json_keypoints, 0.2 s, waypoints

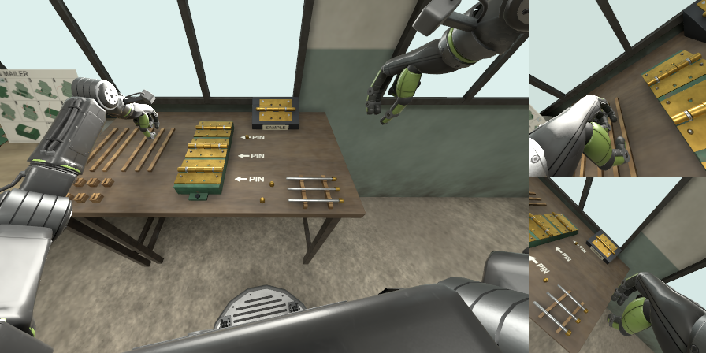R 396 -315 1118, 0 0 -100, 100 0 0, 22, tips 15 28 124, 23 65 125, 6 65 125, -10 40 66, -21 39 59. L 690 282 929, 1 -4 -100, -100 5 -2, 16, tips 17 -25 107, 17 -69 108, 7 -43 74, -10 -40 66, -21 -40 59. Base. Head -10 50. Camera 98 -14 1319, 63 -11 -77, -17 -99 0
{"right": {"points": [396.2, -315.5, 1237.9, 374.8, -315.3, 1117.9, 417.0, -315.3, 1117.8], "thumb": [15.1, 28.0, 124.4], "index": [23.5, 65.2, 124.9], "middle": [6.5, 64.9, 125.5], "ring": [-9.7, 40.5, 66.1], "little": [-21.2, 39.3, 59.5]}, "left": {"points": [688.4, 286.6, 1049.3, 672.0, 282.9, 929.1, 708.2, 281.1, 929.7], "thumb": [17.0, -24.7, 106.9], "index": [17.2, -68.8, 107.9], "middle": [6.5, -43.1, 74.1], "ring": [-9.7, -40.0, 65.7], "little": [-21.1, -39.6, 59.2]}, "base": [0.0, 0.0, 0.000], "head": [-0.173, 0.871]}

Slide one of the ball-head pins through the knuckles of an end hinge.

{"right": {"points": [396.0, -315.4, 1237.9, 374.8, -315.2, 1118.0, 416.8, -315.2, 1117.9], "thumb": [15.2, 28.1, 124.4], "index": [23.5, 65.6, 124.7], "ring": [-9.8, 40.6, 65.9], "little": [-20.7, 39.5, 59.2]}, "left": {"points": [688.3, 286.7, 1049.3, 671.3, 283.0, 929.1, 708.8, 281.2, 929.7], "thumb": [17.0, -23.7, 108.9], "index": [17.2, -70.8, 111.9], "middle": [6.5, -43.1, 76.1], "ring": [-9.8, -40.2, 65.4], "little": [-20.9, -39.6, 59.2]}, "base": [0.1, 0.0, 0.000], "head": [-0.177, 0.871]}
